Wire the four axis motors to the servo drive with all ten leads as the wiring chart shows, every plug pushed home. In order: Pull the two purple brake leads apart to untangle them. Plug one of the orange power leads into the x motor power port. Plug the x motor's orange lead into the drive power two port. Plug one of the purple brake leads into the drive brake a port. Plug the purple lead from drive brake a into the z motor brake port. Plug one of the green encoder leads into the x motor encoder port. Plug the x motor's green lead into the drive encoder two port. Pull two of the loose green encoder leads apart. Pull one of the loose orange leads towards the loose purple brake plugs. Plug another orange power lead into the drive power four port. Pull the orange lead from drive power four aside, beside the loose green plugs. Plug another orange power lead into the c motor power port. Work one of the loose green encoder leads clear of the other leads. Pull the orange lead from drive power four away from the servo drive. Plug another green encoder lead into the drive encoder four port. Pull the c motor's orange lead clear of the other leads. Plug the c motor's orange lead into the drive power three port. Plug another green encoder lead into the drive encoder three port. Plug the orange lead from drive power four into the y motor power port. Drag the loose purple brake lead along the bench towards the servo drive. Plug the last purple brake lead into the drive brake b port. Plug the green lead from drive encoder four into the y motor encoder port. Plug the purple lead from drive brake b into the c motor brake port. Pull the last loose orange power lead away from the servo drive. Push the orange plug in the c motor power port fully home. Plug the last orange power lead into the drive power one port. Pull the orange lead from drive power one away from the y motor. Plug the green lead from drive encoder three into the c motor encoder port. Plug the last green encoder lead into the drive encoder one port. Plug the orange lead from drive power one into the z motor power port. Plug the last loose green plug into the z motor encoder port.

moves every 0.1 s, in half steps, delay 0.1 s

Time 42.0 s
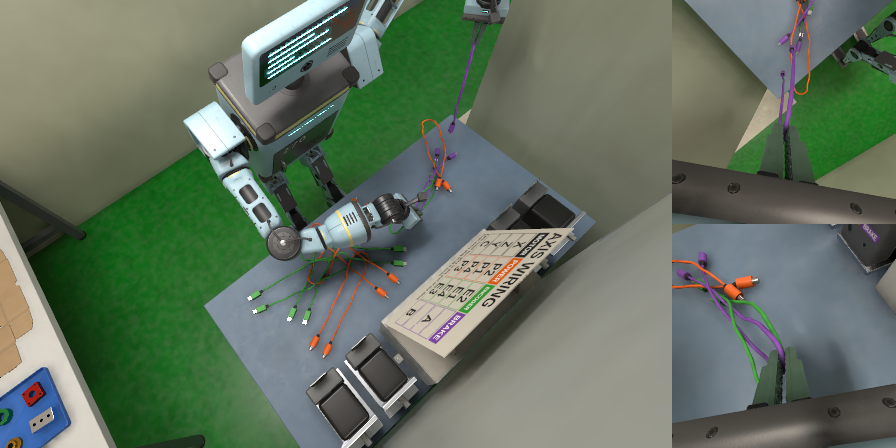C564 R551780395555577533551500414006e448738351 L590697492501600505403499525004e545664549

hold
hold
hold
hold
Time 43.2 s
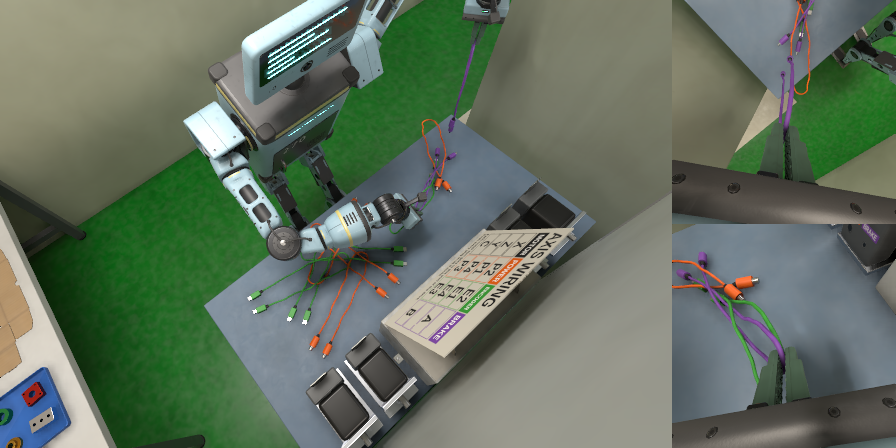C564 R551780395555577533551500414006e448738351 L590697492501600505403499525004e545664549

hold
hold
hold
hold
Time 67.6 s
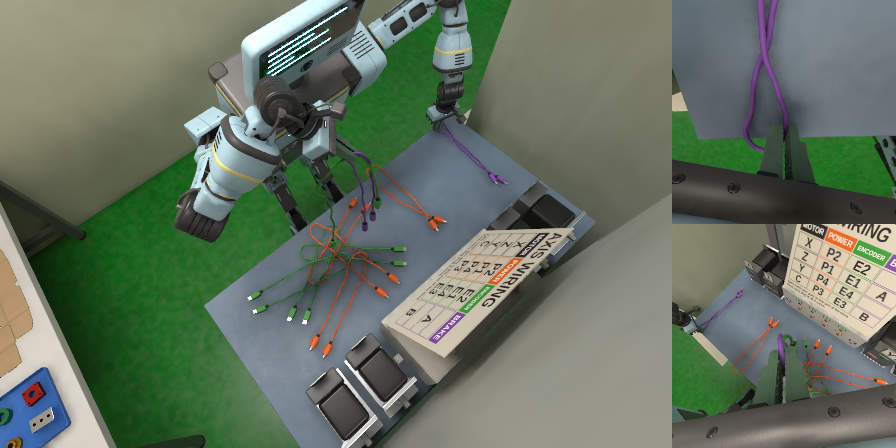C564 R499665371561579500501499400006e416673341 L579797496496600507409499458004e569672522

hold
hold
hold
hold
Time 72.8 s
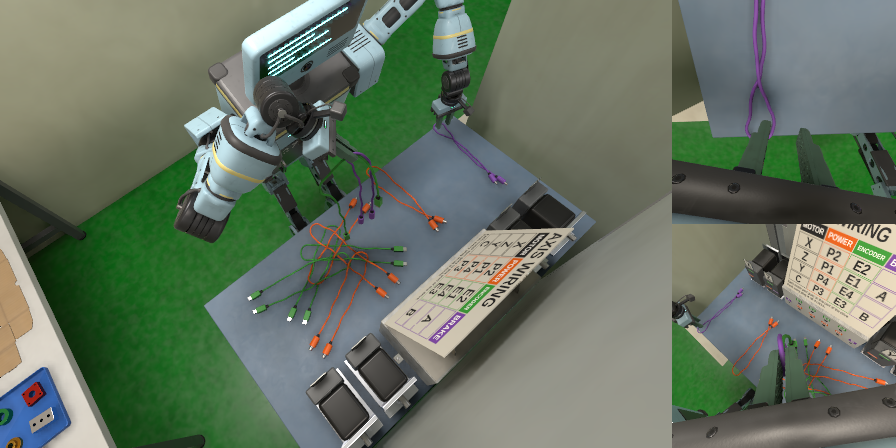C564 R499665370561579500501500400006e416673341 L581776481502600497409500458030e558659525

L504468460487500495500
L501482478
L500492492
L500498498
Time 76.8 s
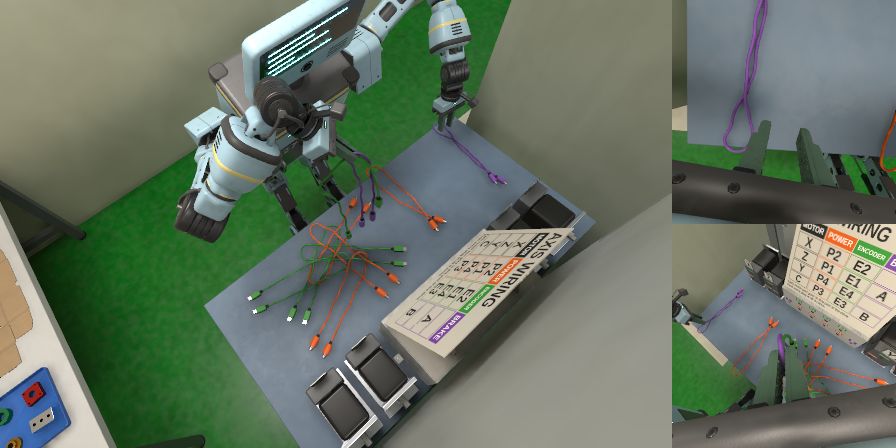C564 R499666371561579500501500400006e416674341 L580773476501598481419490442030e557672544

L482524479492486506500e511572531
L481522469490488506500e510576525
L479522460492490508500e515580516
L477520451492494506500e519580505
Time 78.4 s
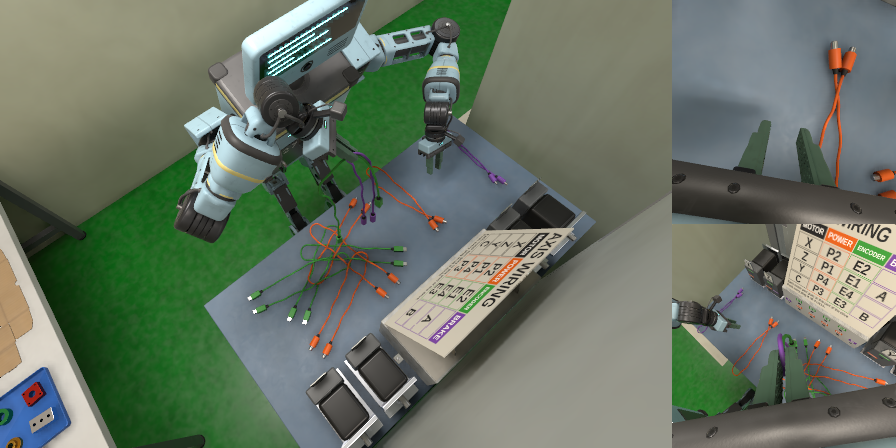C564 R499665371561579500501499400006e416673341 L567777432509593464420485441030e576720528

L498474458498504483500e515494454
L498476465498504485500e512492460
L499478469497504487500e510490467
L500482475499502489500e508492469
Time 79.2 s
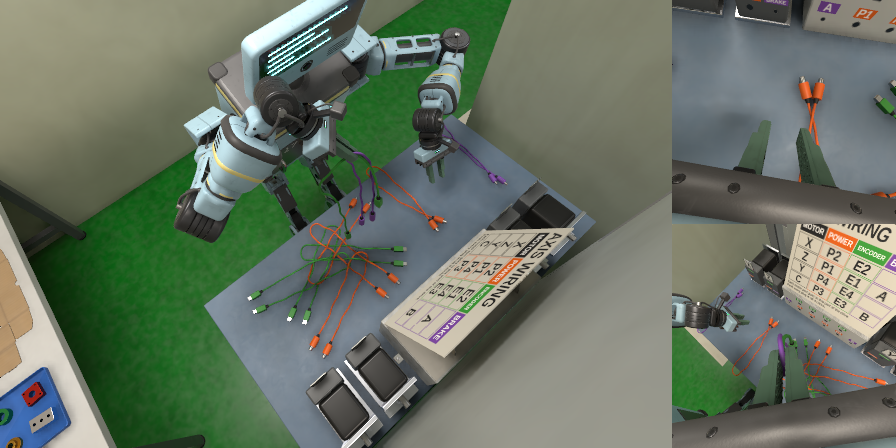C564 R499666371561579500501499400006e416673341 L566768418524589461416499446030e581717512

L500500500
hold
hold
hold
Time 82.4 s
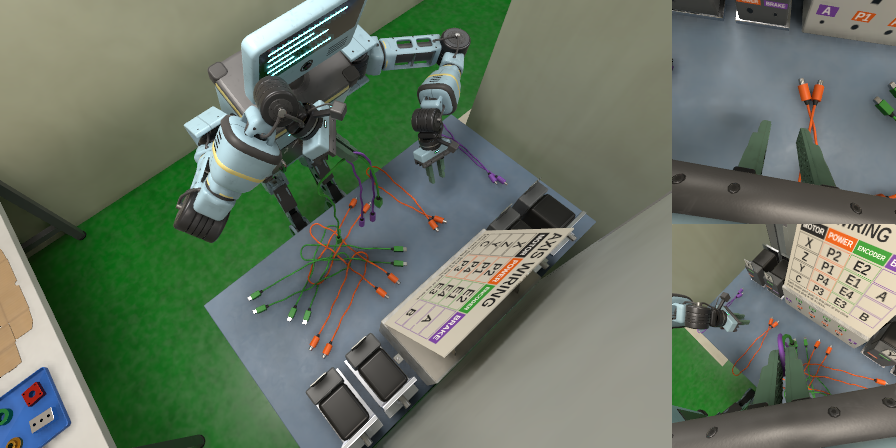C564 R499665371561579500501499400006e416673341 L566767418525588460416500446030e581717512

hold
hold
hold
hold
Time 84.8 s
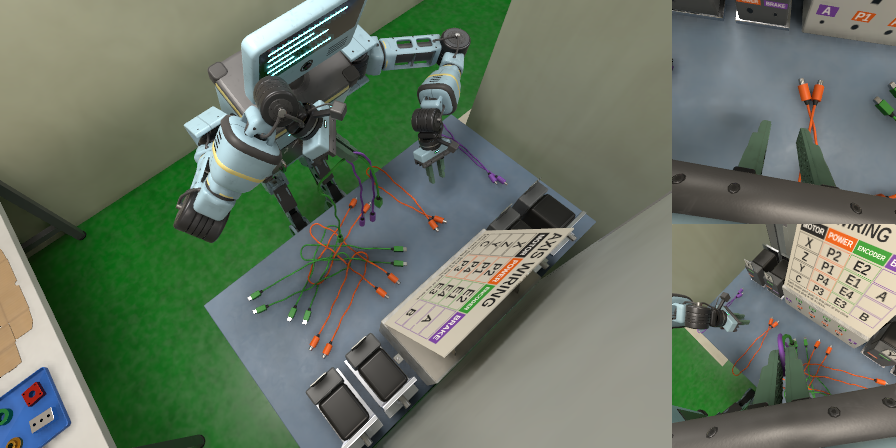C564 R499665371561579500501499400006e416673341 L566767418525588460416500446030e581717512

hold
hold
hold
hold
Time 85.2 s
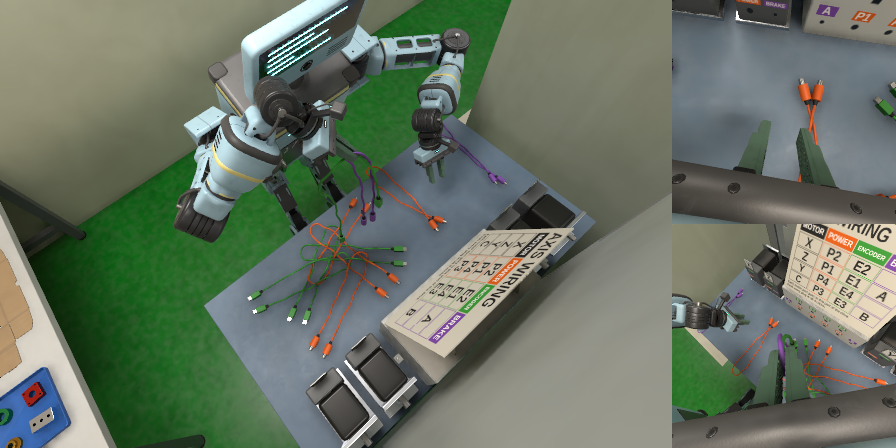C564 R499665371561579500501499400006e416673341 L566767418525588460416500446030e581717512

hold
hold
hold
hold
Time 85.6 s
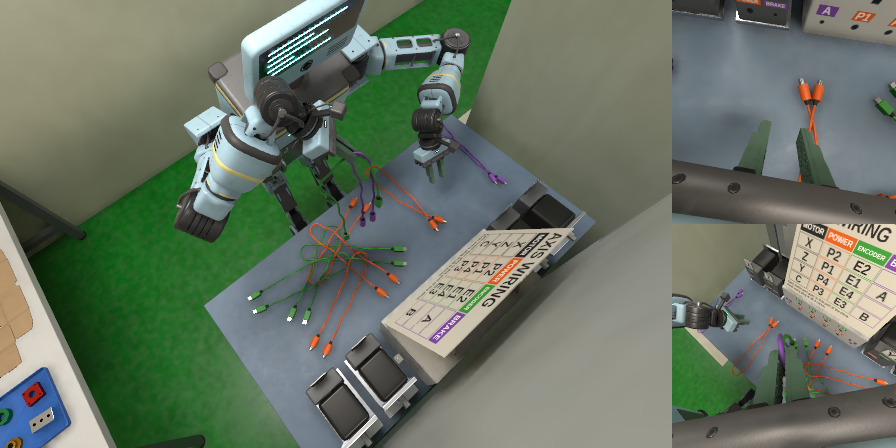C564 R499665371561579500501499400006e416673341 L566767418525588460416500446030e581717512

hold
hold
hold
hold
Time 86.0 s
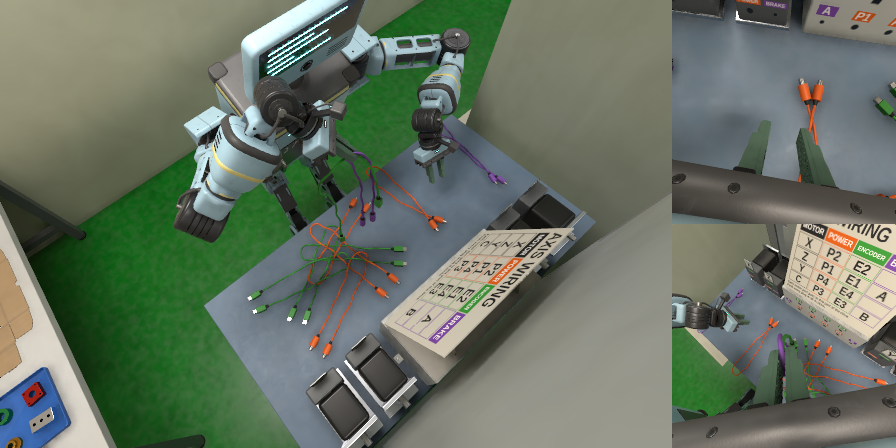C564 R499665371561579500501499400006e416673341 L566767418525588460416500446030e581717512

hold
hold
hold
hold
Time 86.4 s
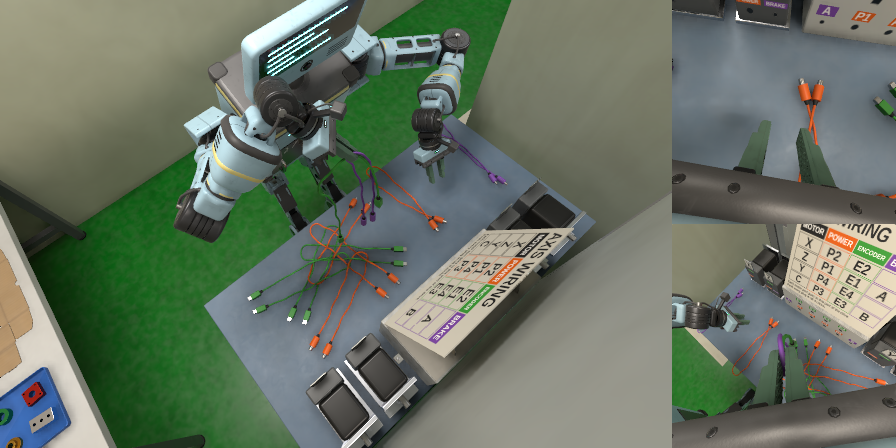C564 R499665371561579500501499400006e416673341 L566767418525588460416500446030e581717512

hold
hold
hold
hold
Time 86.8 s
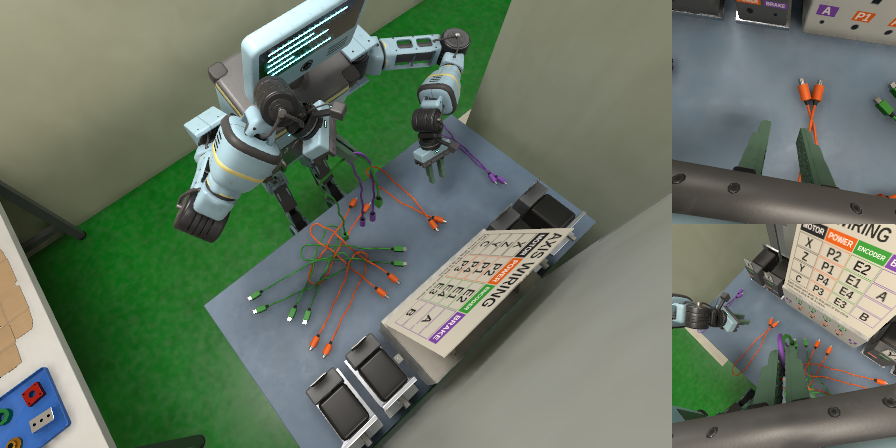C564 R499665371561579500501499400006e416673341 L566767418525588460416500446030e581717512

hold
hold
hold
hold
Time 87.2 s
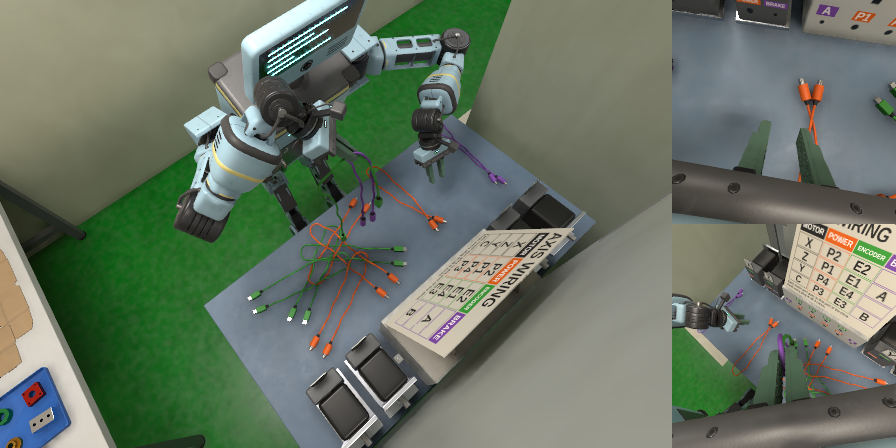C564 R499665371561579500501499400006e416673341 L566767418525588460416500446030e581717512

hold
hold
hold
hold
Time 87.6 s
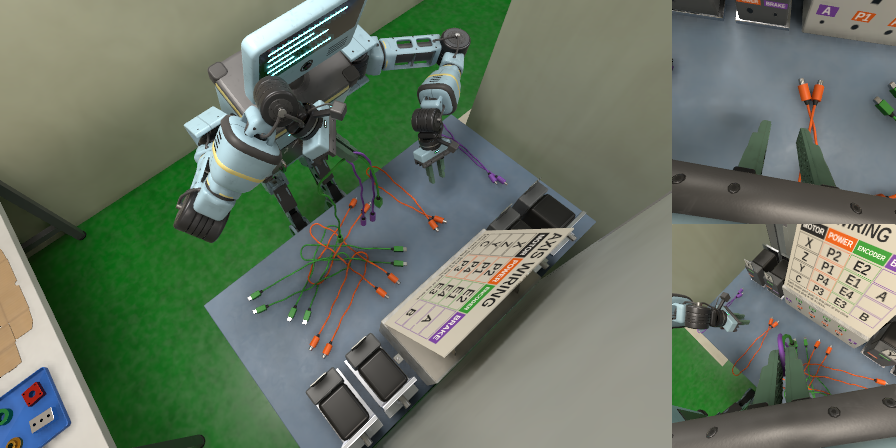C564 R499665371561579500501499400006e416673341 L566767418525588460416500446030e581717512

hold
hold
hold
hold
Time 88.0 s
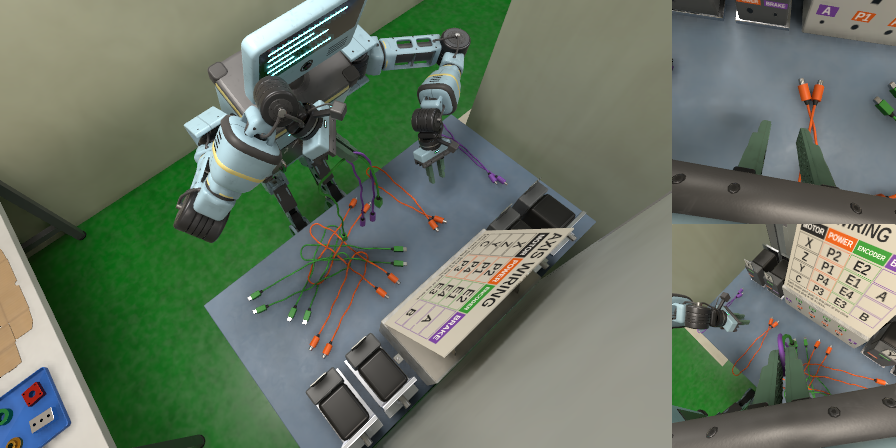C564 R499665371561579500501499400006e416673341 L566767418525588460416500446030e581717512

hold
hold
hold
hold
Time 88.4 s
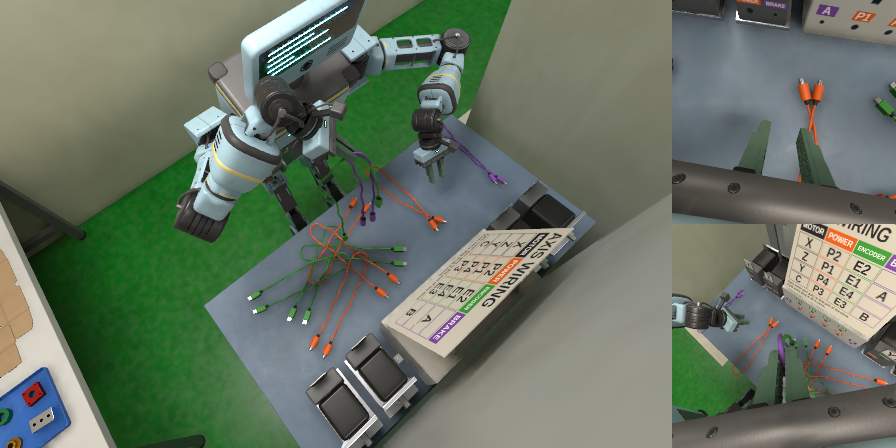C564 R499665371561579500501499400006e416673341 L566767418525588460416500446030e581717512

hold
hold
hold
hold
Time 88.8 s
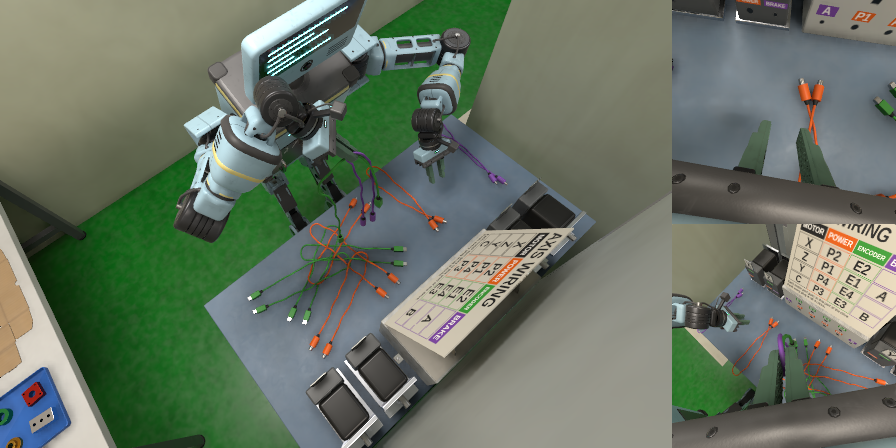C564 R499665371561579500501499400006e416673341 L566767418525588460416500446030e581717512

L497508487
L496518474
L493532455499500498500
L491544436
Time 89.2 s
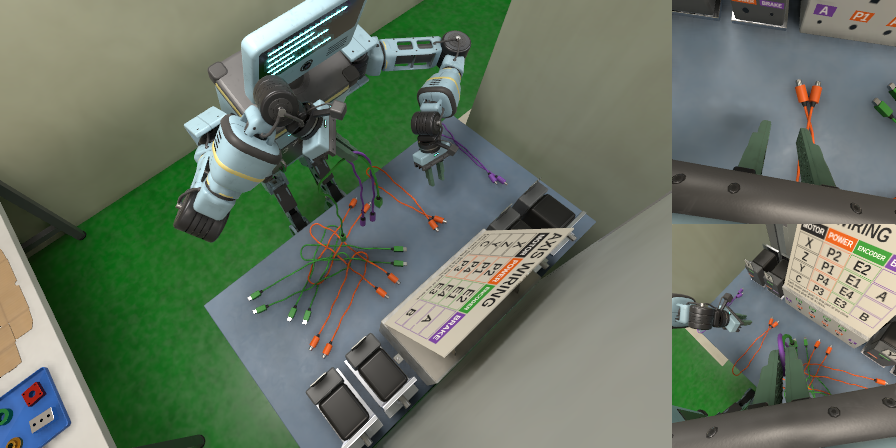C564 R499665371561579500501499400006e416673341 L566770414525588460416500446030e581720505

L487552427499500498500
L487554427497500497500
L491550436e493526436
L494546449
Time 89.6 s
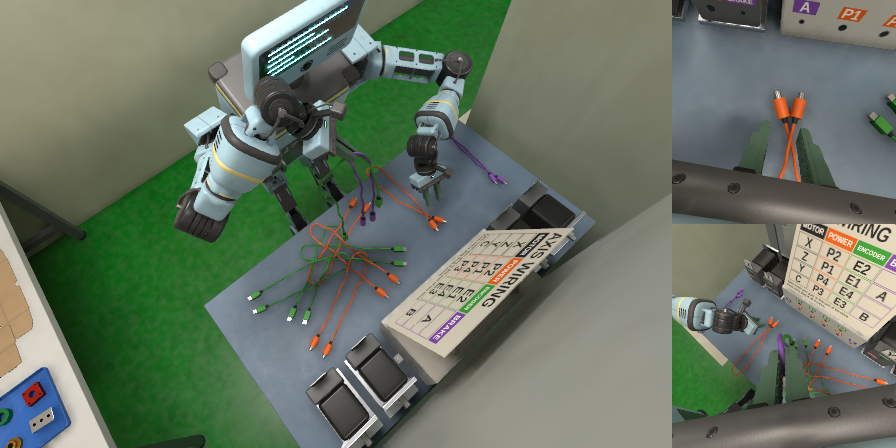C564 R499665371561579500501499400006e416673341 L563781398527587459416500446030e580727489

L497534468
L499522485
L501510496
hold
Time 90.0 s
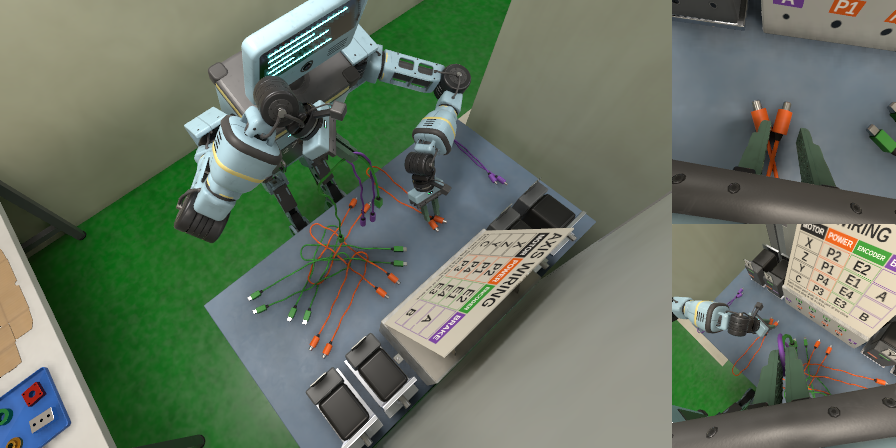C564 R499665371561579500501499400006e416673341 L563788392527587458416500446030e579729485

L500500500
hold
hold
hold
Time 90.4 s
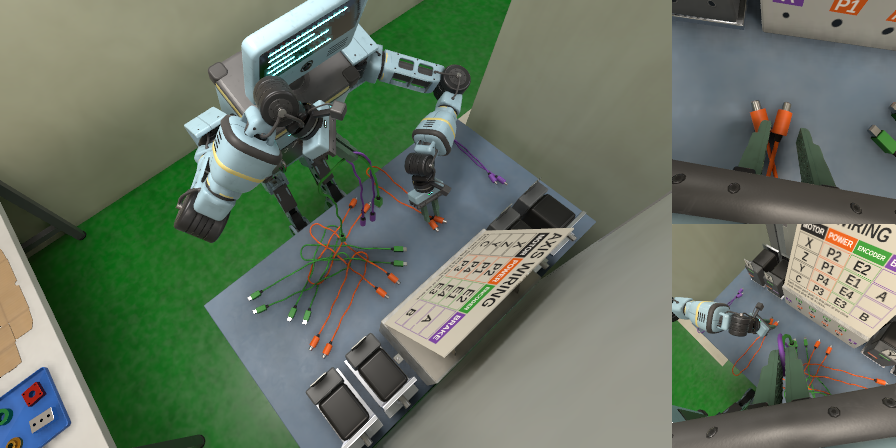C564 R499665371561579500501499400006e416673341 L563788392527587458416500446030e579730485

hold
hold
hold
hold
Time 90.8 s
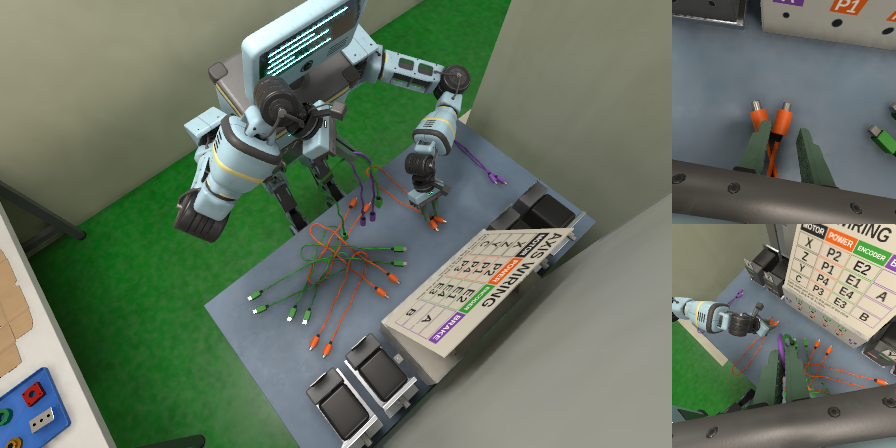C564 R499665371561579500501499400006e416673341 L563788392527587458416500446030e579730485

hold
hold
hold
hold
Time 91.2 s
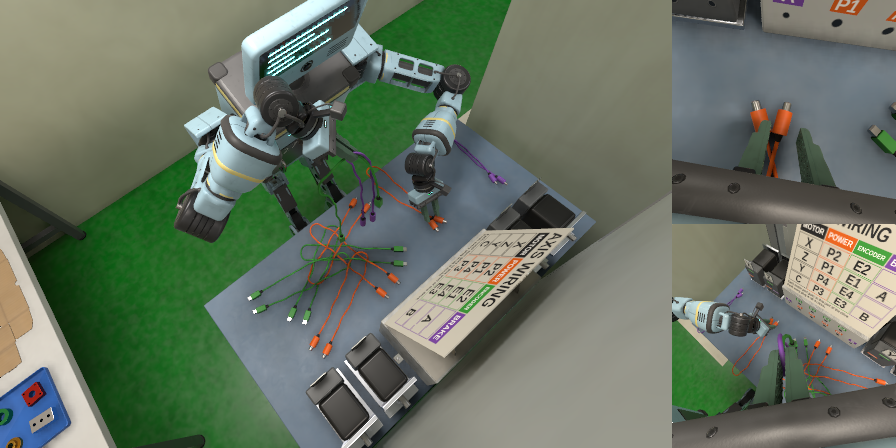C564 R499665371561579500501499400006e416673341 L563788392527587458416500446030e579730485

hold
L506502491511500507487
L511504482521502514500
L514502475529506517500
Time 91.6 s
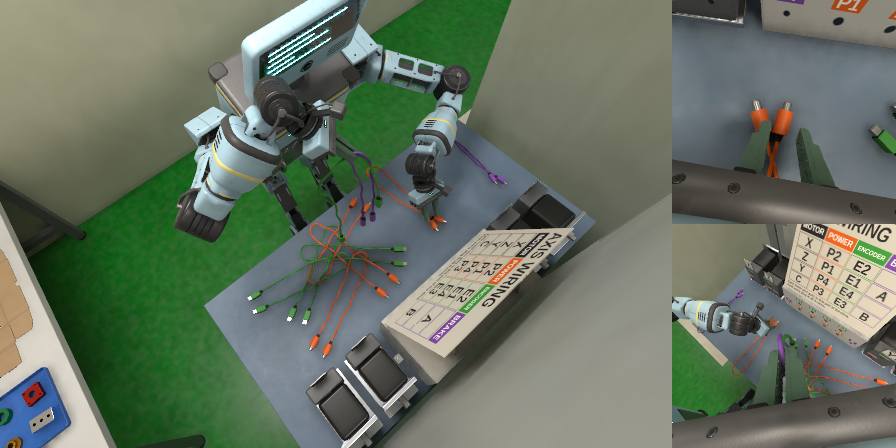C564 R499665371561579500501499400006e416673341 L564788391524590463416500446018e579728481

L515502473532506520500
L515502471534506521500
L514504475534506521500
L511510482525504514500
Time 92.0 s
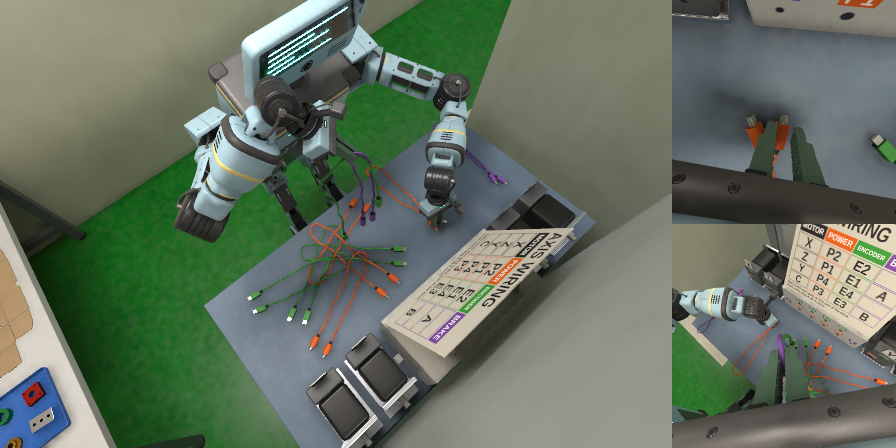C564 R499665371561579500501499400006e416673341 L567789385509599486413500451017e575726467

L507520489515502508500
L503528497e492506484
L502532500e495508495
L500532500
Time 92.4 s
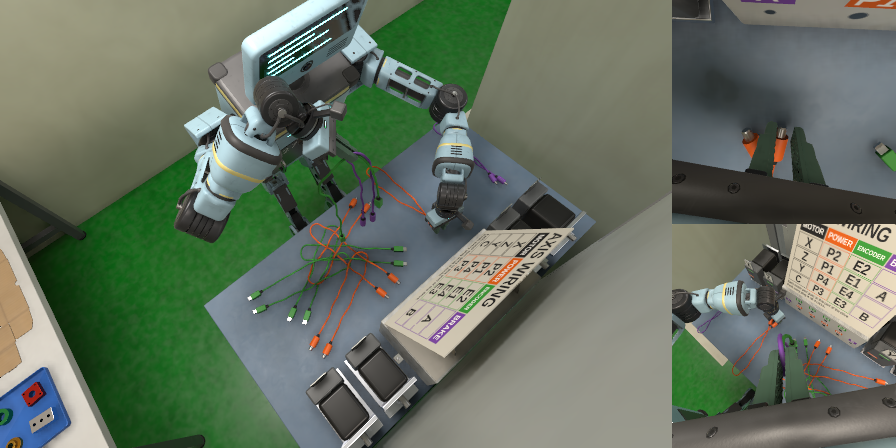C564 R499665371561579500501499400006e416673341 L568794383503600495412500452017e573728462

L500528500
L500516500
L500504500500500500482
hold
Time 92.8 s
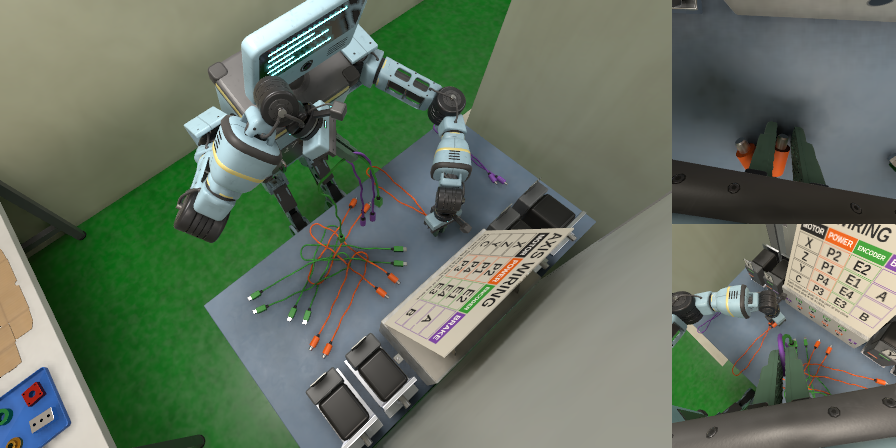C564 R499666371561579500501499400006e416673341 L568799383503600495412500452017e572730462

hold
hold
hold
hold
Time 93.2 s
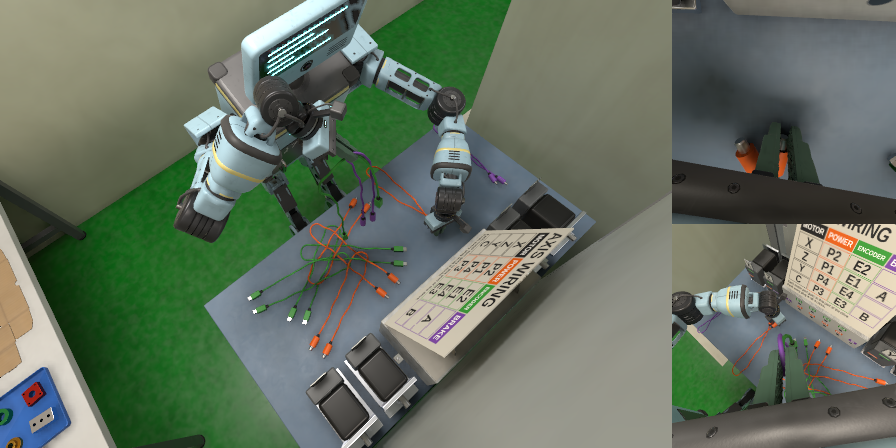C564 R499665371561579500501499400006e416673341 L568799383503600495412500452010e572730462

hold
hold
hold
hold
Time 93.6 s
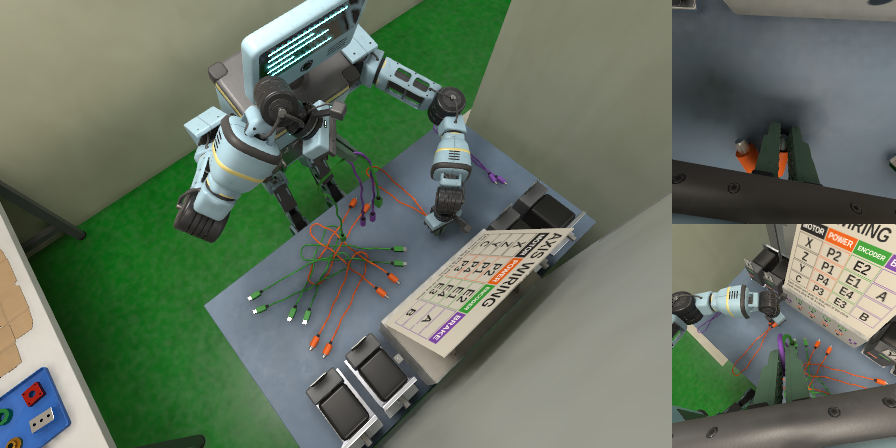C564 R499665371561579500501499400006e416673341 L568799383503600495412500452010e572730462

hold
L500492500
L498482501
L494470499500506500500
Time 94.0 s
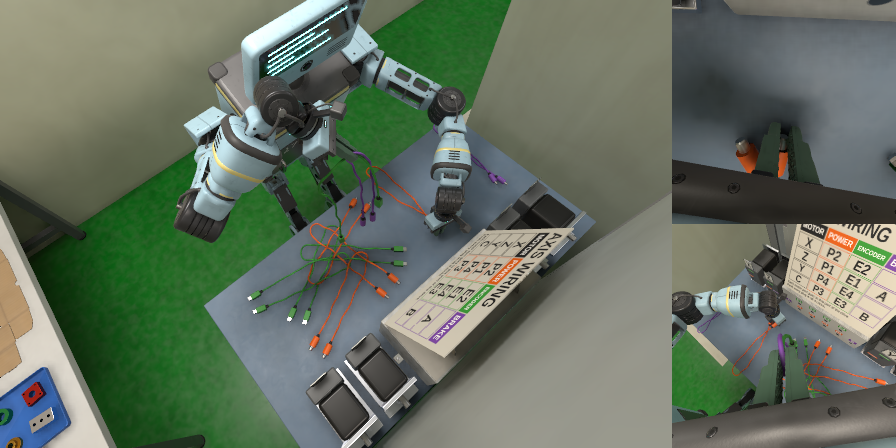C564 R499665371561579500501499400006e416673341 L568798383503600495412500452010e572729462

L488464491500512500500
L476472473500526500500
L465488458502540500500
L465502456502540500500
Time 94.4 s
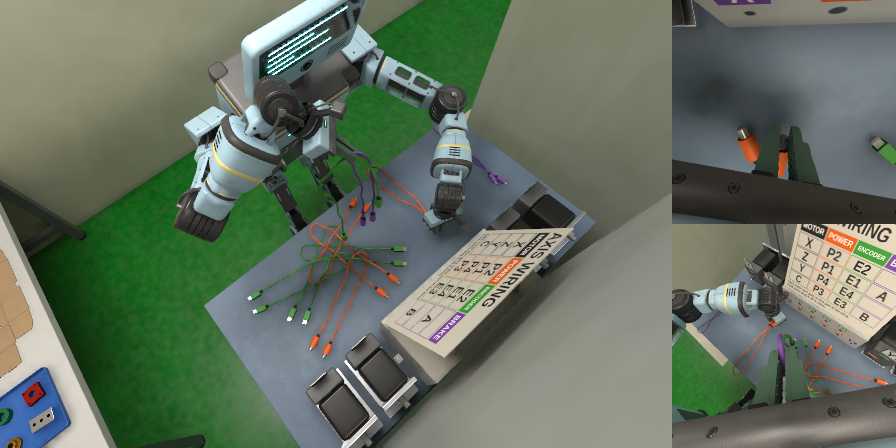C564 R499665371561579500501499400006e416673341 L565792381502600495408500461010e572727460

L471512460500532500500
L480524472500520500500
L487530485500510500500e486508482
L494526492
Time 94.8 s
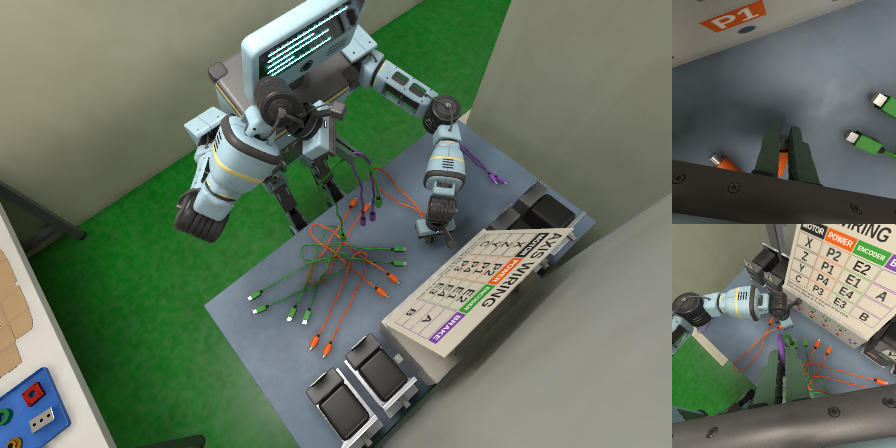C564 R499665371561579500501499400006e416673341 L558795372501600496401500485010e566729450

L495514495498500500510
hold
L500502500
hold
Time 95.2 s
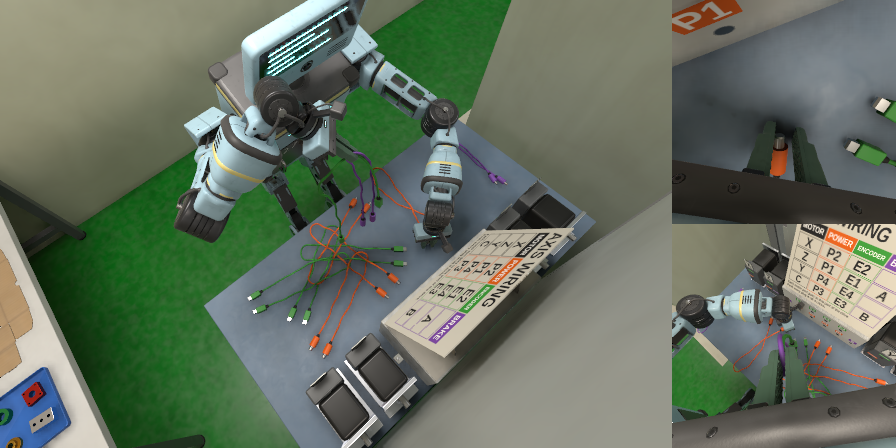C564 R499665371561579500501499400006e416673341 L558798371501600495401500486020e565729450

hold
hold
L500496502
L500486502498500500500
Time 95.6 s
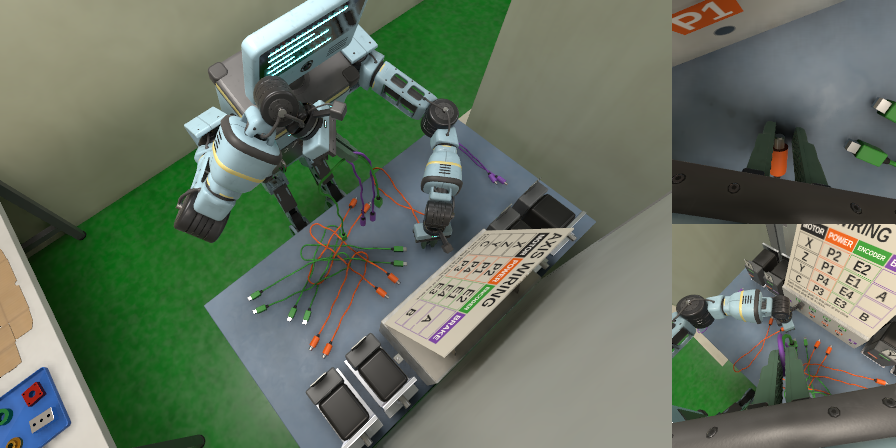C564 R499665371561579500501499400006e416673341 L558798371501600495401500486020e565729450

L501476504494500501511
L499472514482500498500
L498470524468500496500
L496472534454500493500
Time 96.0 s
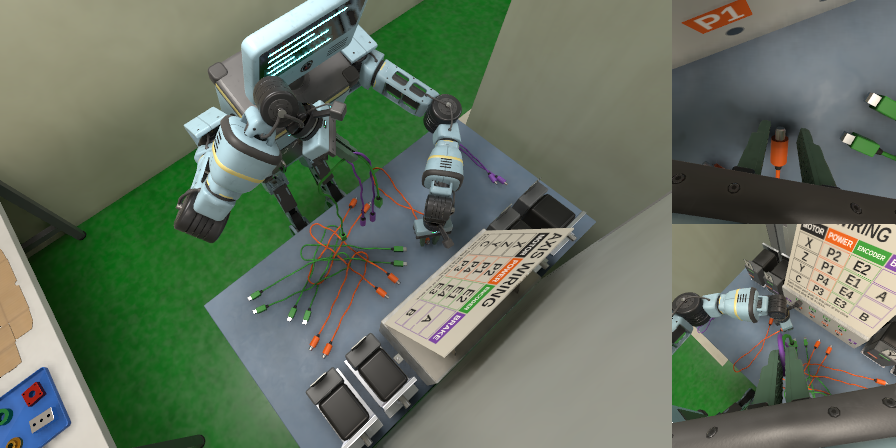C564 R499665370561579500501500400006e416673341 L558794372502599488401500486031e569728455

L494478540448500493500
L494484533458500496500
L495490519472500497500
L496496507
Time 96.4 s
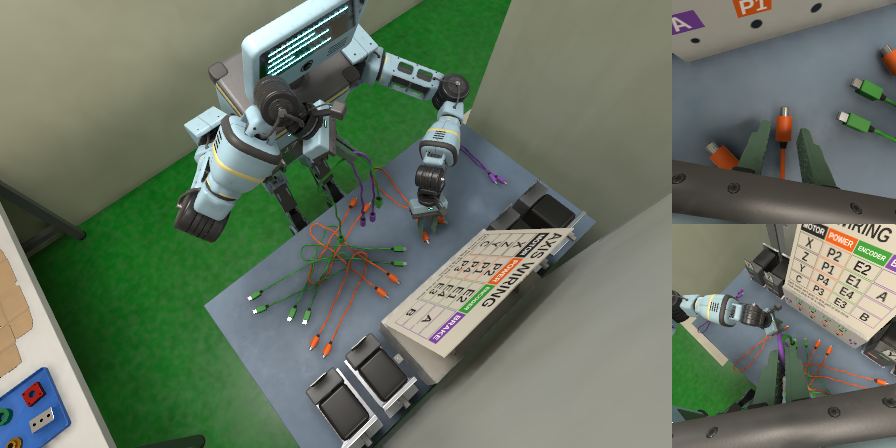C564 R499665371561579500501499400006e416673341 L557789380506590456401500485031e578730477

L498500501496502499500
L500500500
hold
hold
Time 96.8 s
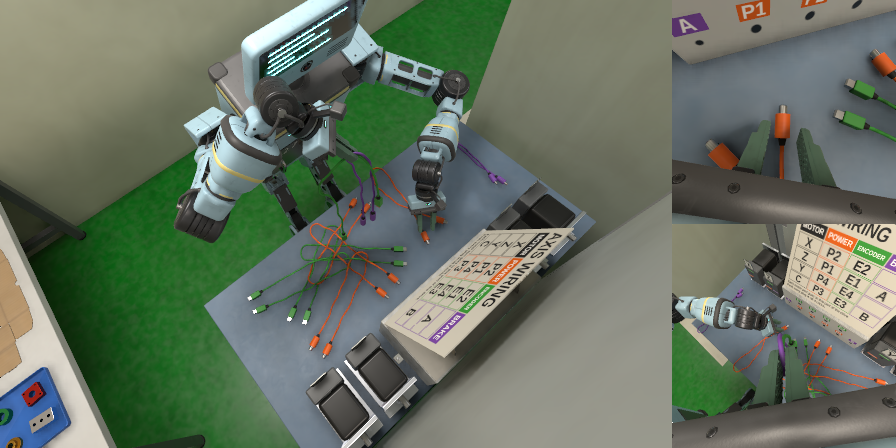C564 R499665371561579500501499400006e416673341 L556788381507587450401500486031e578731481

hold
hold
hold
hold
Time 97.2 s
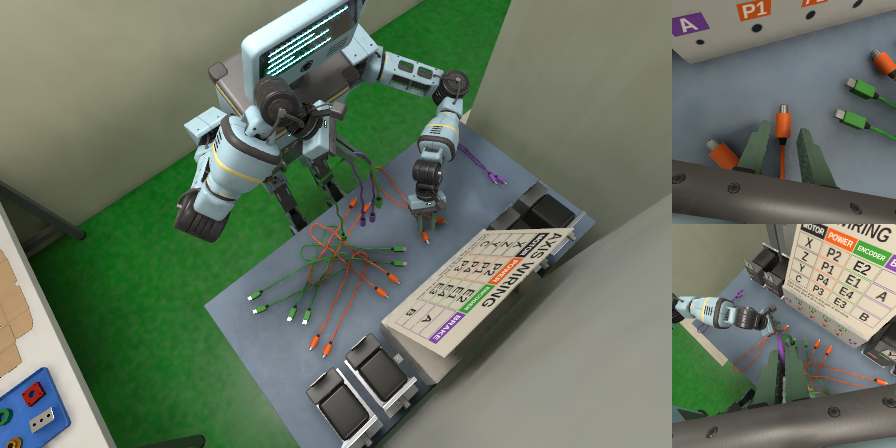C564 R499665371561579500501499400006e416673341 L556788381507587450401500486031e578731481

hold
hold
hold
hold
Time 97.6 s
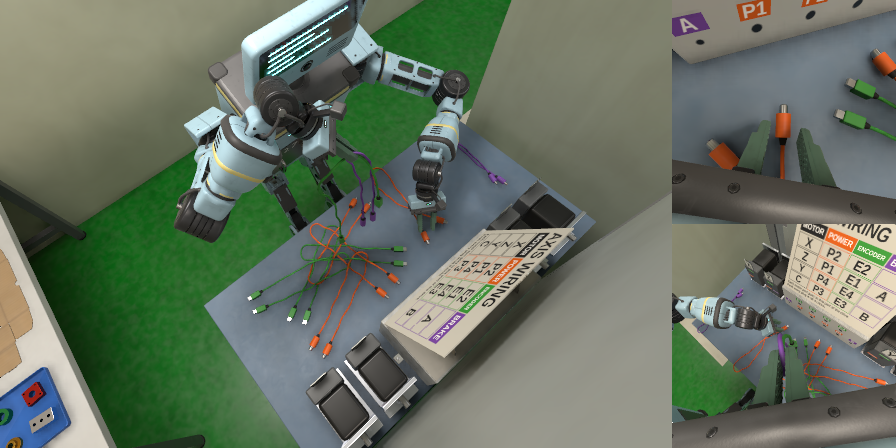C564 R499665371561579500501499400006e416673341 L556788381507587450401500486031e578731481

hold
hold
hold
hold
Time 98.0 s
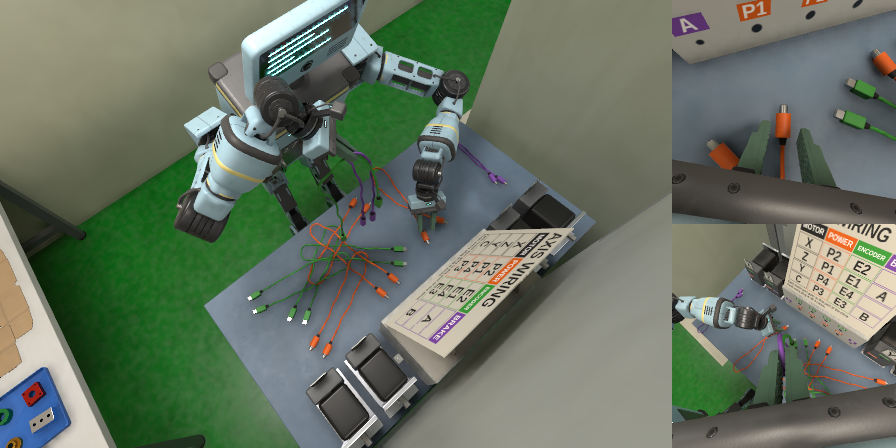C564 R499665371561579500501499400006e416673341 L556788381507587450401500486031e578731481

L499506498500492500500
L499514496500486500500
L500522492500482500500e494510482
L500528490500478500500e491512479
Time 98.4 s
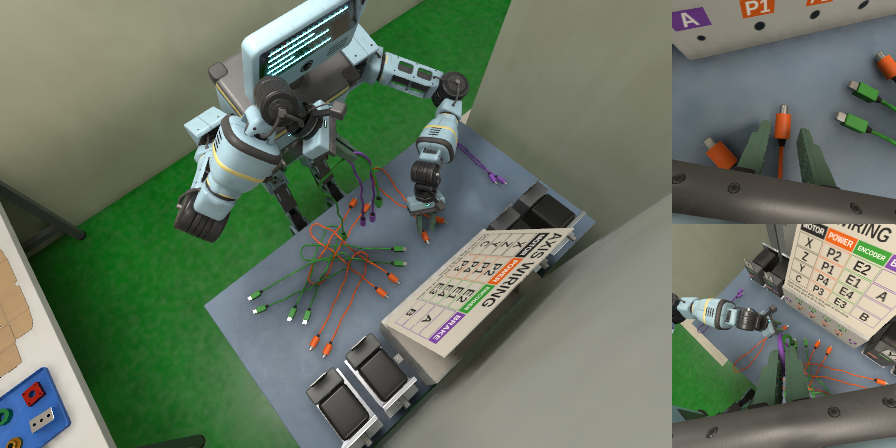C564 R499665371561579500501499400006e416673341 L556790381510587451402500479031e577733478

L500532492500482500500
L499530496
L500524498
L502514499
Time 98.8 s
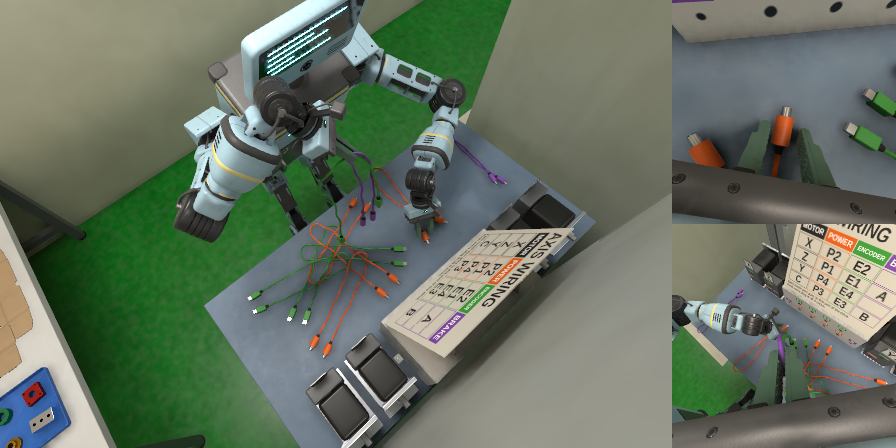C564 R499666371561579500501499400006e416673341 L556797379515587453405500470031e576736476

L500508500500500500500
hold
hold
L500500500500500500469
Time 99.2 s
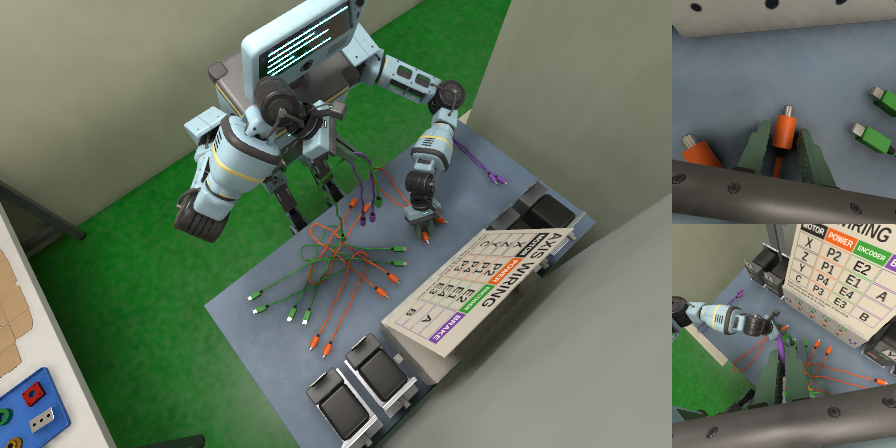C564 R499665371561579500501499400006e416673341 L556798379515587452405500470031e575736476

hold
hold
hold
hold
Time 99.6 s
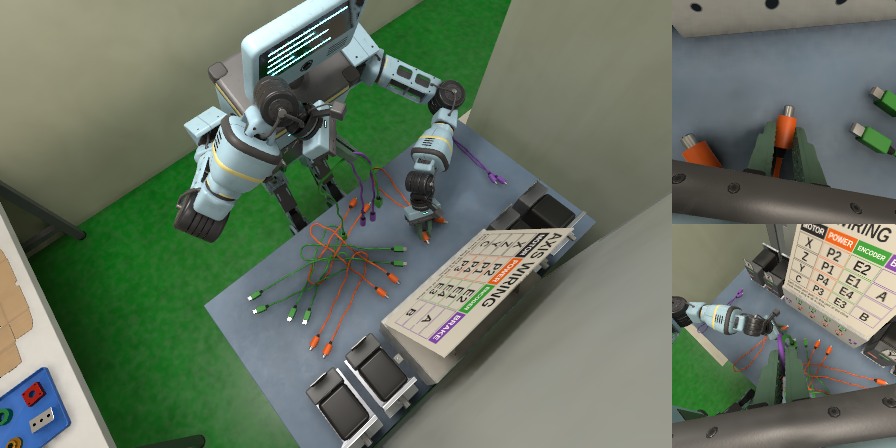C564 R499665371561579500501499400006e416673341 L556798379515587452405500470019e575736476

hold
hold
hold
hold
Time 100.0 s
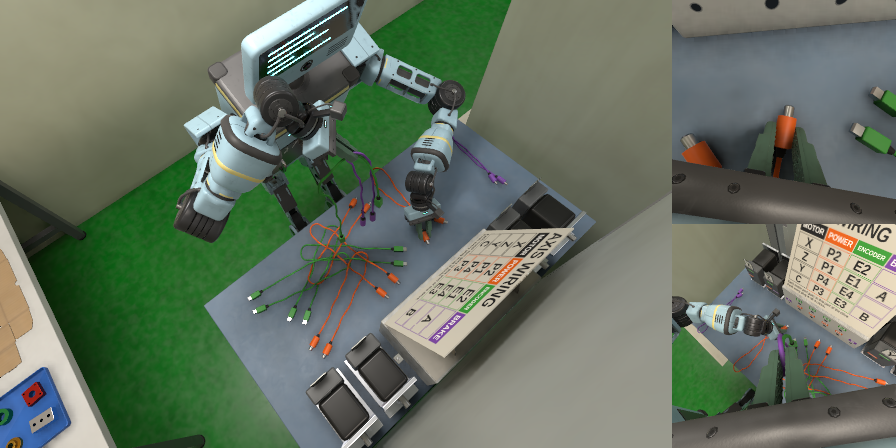C564 R499665371561579500501499400006e416673341 L556798379515587452405500470019e575736476

hold
hold
hold
hold
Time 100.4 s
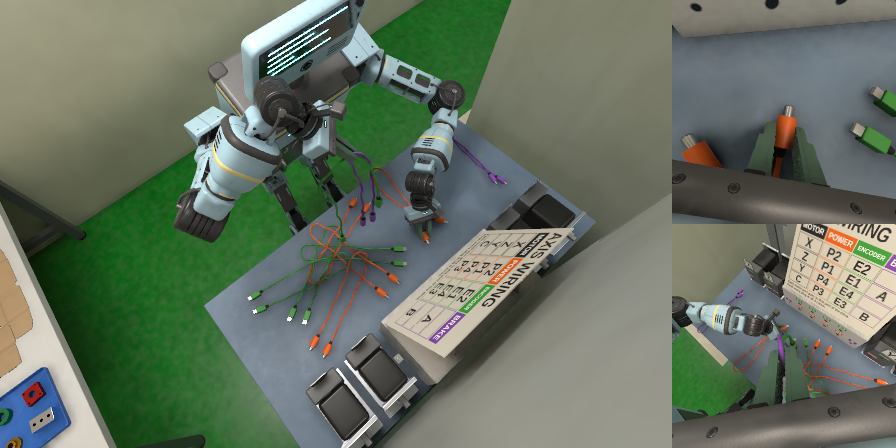C564 R499665371561579500501499400006e416673341 L556798379515587452405500470019e575736476

hold
L497494503
L498486508
L502470515500498500500
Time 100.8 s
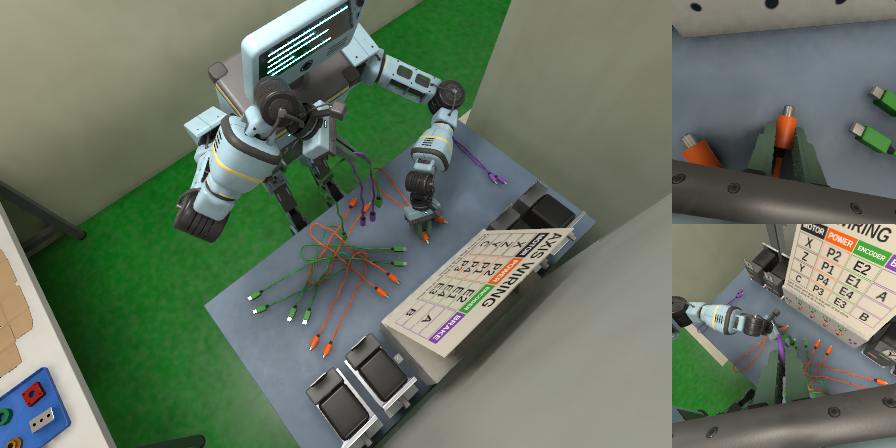C564 R499665371561579500501499400006e416673341 L556798379515587453405500470019e575736476

L511456521
L536450531500494500500
L558452539500492500500
L577464548500488500500e518466560
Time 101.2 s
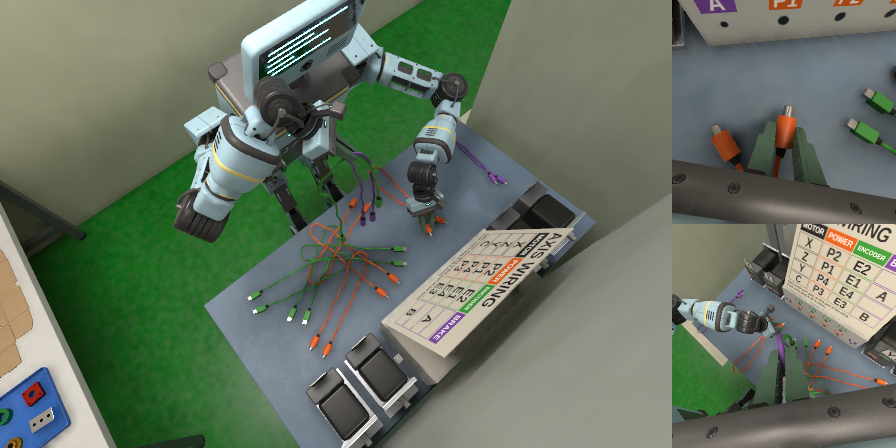C564 R499665371561579500501500400006e415673341 L561788385517587453406500466019e579731485

L588476555500486500500e515470565
L592488560500484500500e508480568
L592496562500484500500e504484567
L594500562500484500500e501486564
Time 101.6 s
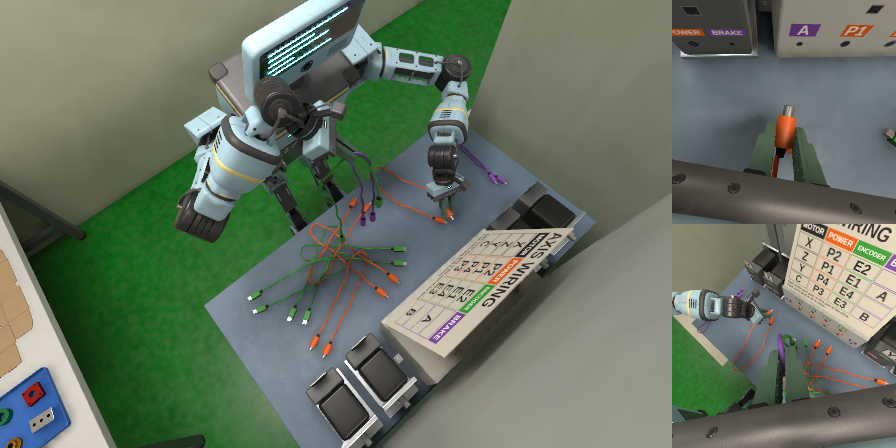C564 R499665371561579500501499400006e416673341 L580783397522587455410500457019e581725499

L593502564500482500500e498488559
L593500564500482500500e495486554
L592500562500484500500
L595502558500484500500
